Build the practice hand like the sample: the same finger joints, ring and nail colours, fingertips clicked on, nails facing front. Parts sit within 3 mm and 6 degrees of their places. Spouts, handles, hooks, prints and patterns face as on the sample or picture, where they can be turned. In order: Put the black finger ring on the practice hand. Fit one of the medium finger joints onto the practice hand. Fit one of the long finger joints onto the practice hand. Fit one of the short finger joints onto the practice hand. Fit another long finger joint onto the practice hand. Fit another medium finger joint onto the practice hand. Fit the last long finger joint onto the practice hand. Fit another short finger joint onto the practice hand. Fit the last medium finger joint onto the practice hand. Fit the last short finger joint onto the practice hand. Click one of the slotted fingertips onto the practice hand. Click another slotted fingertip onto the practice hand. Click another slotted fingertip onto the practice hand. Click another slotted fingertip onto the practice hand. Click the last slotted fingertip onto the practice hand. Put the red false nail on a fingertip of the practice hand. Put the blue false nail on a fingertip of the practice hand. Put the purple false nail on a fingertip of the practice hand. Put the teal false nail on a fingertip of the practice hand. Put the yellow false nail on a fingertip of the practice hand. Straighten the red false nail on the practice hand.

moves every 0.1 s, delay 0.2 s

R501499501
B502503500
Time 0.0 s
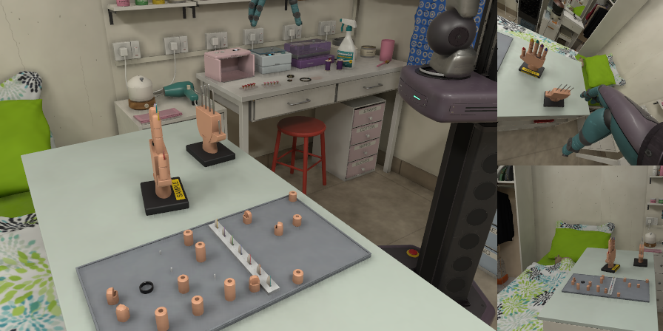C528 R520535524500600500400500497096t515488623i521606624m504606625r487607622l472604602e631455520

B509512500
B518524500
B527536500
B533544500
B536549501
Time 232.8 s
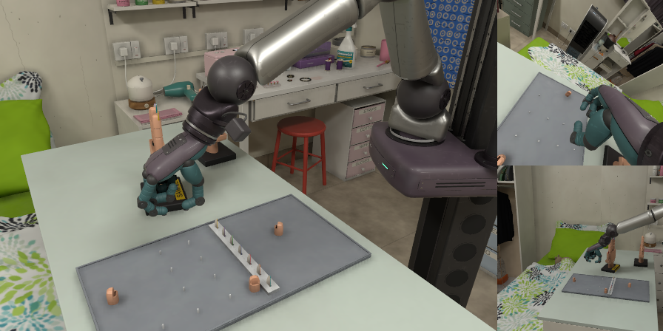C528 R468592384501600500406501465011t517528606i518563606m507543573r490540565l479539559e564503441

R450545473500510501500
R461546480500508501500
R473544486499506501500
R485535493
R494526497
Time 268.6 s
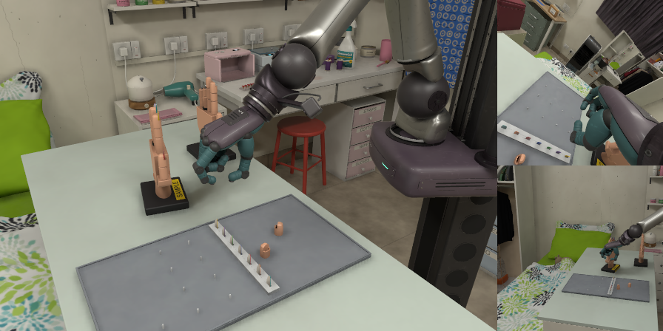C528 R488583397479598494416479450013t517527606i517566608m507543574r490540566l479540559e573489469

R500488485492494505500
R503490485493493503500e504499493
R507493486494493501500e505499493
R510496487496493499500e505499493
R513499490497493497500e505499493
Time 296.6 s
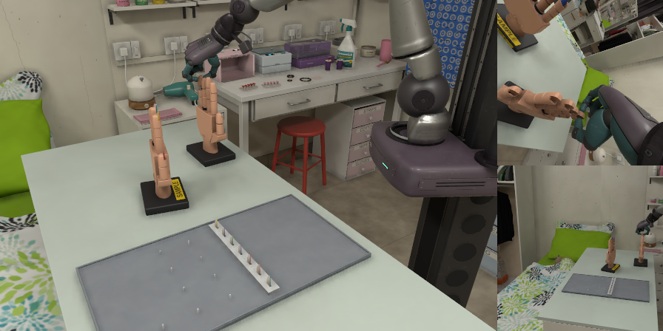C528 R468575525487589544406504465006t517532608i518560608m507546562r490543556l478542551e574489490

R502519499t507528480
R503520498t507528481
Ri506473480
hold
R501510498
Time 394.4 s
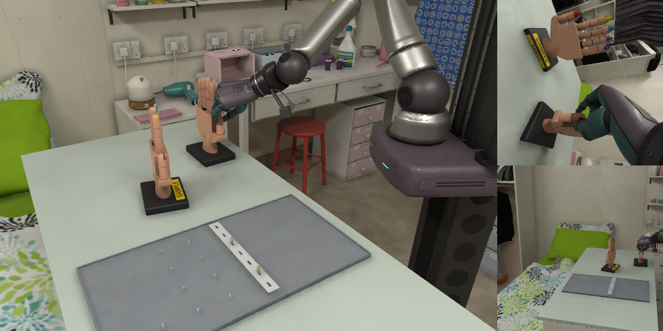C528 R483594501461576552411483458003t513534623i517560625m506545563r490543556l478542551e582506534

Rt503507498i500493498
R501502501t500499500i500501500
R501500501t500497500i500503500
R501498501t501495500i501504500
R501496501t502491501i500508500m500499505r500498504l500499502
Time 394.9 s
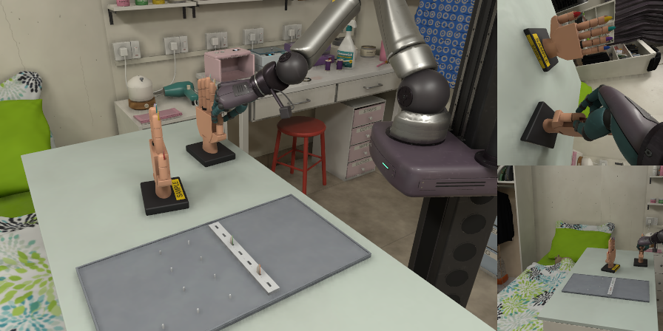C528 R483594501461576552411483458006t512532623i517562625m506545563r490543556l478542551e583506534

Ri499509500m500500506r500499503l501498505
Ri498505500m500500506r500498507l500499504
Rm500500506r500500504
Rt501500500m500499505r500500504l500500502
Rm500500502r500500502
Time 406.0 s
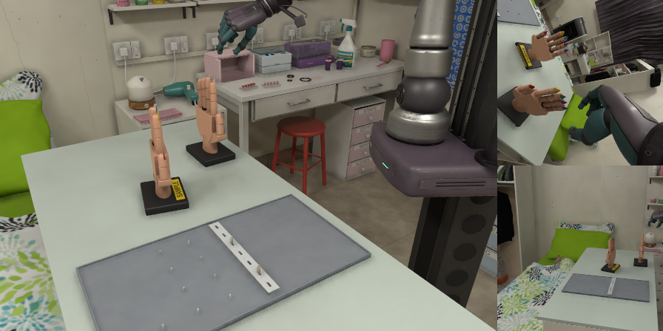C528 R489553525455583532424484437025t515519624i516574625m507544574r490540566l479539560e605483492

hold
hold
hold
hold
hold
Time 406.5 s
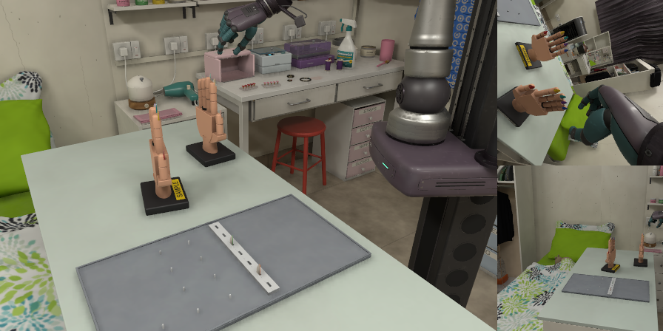C528 R489554525455583532424484437025t515519624i516574625m507544574r490540566l479539560e605483492

done
